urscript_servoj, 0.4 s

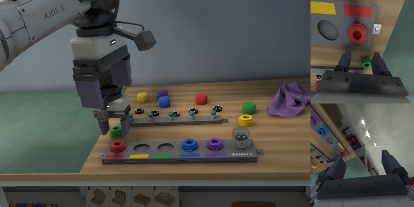R joints 79 11 -83 101 80 -97 89, 446 50 292, 0 0 -100, 0 -100 0, 94. L joints 11 62 -54 129 42 -80 -22, 276 293 56, 0 0 -100, -99 -16 0, 54. Torso joints 461. Base. Camera 772 -411 500, -41 82 -41, 91 40 -11
servoj([1.3759, 0.1864, -1.4409, 1.7558, 1.3987, -1.6956, 1.5467]) # right
rq_move(0) # right
servoj([0.1909, 1.0851, -0.9401, 2.2439, 0.7400, -1.3957, -0.3764]) # left
rq_move(109) # left
set_torso([0.461])
set_base([0.000, 0.000, 0.0000])

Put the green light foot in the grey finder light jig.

servoj([1.3763, 0.1872, -1.4410, 1.7560, 1.3989, -1.6965, 1.5461]) # right
servoj([0.0934, 1.2749, -0.9625, 2.2551, 0.7325, -1.1794, -0.5366]) # left
set_base([0.000, 0.000, -0.0001])
